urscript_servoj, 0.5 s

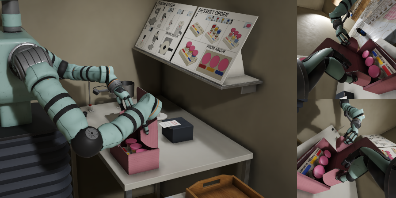R joints 17 50 -20 106 108 -65 -41, 429 -201 184, 25 25 -94, 20 93 30, 26, tips 13 7 104, 18 46 106, 3 47 105. L joints 43 33 -54 104 68 -49 -1, 430 -36 186, 25 -26 -93, -20 93 -31, 28, tips 13 -6 104, 18 -47 106, 4 -47 105. Torso joints 378. Base. Camera -151 -1417 765, 41 85 -33, 90 -44 1
servoj([0.2908, 0.8811, -0.3441, 1.8494, 1.8919, -1.1412, -0.7150]) # right
rq_move(171) # right
set_thumb([0.013, 0.007, 0.104]) # right
set_index([0.018, 0.046, 0.106]) # right
set_middle([0.003, 0.047, 0.105]) # right
servoj([0.7531, 0.5719, -0.9423, 1.8193, 1.1864, -0.8559, -0.0252]) # left
rq_move(167) # left
set_thumb([0.013, -0.006, 0.104]) # left
set_index([0.018, -0.047, 0.106]) # left
set_middle([0.004, -0.047, 0.105]) # left
set_torso([0.378])
set_base([0.000, 0.000, 0.0000])

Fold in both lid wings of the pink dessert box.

servoj([0.2873, 0.8875, -0.3426, 1.8424, 1.9075, -1.1499, -0.7267]) # right
rq_move(255) # right
set_thumb([0.014, 0.031, 0.101]) # right
set_index([0.017, 0.031, 0.100]) # right
set_middle([0.004, 0.040, 0.102]) # right
servoj([0.7496, 0.5849, -0.9447, 1.8224, 1.1988, -0.8490, -0.0421]) # left
rq_move(255) # left
set_thumb([0.014, -0.032, 0.101]) # left
set_index([0.016, -0.033, 0.100]) # left
set_middle([0.004, -0.040, 0.102]) # left
set_base([0.000, 0.000, 0.0004])
